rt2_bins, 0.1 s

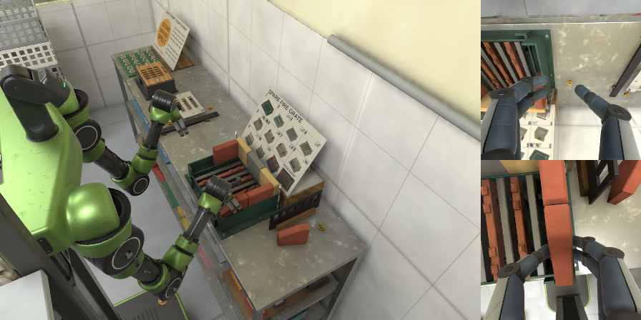R 534 27 128, 40 -6 -91, -2 -100 6, 25, tips 0 -21 145, 12 21 147, -12 21 147. L 484 431 246, 29 -3 -96, 10 99 0, 43, tips 0 30 145, 12 -29 146, -12 -29 146. Base. Camera 142 -734 1247, 34 62 -71, 88 -48 1

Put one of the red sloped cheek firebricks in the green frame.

0 128 128 128 128 128 128 195 128 127 128 128 130 128 128 130 128 128 128 128 128 128 128 168 128 128 128 128 128 128 128 128 128 128 128 128
